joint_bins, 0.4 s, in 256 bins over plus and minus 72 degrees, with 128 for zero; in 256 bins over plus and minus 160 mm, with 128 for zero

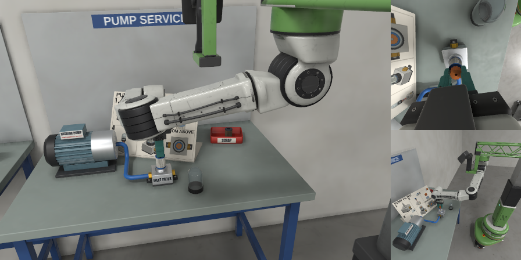R joints -87 77 97 87 -77 -83 85, 711 321 979, 0 0 -100, -100 -6 0, 26. Torso joints 540. Base. Camera -266 331 1508, 90 -14 -42, -16 -99 -3

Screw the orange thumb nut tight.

129 132 133 128 124 133 207 0 128 128 128 128
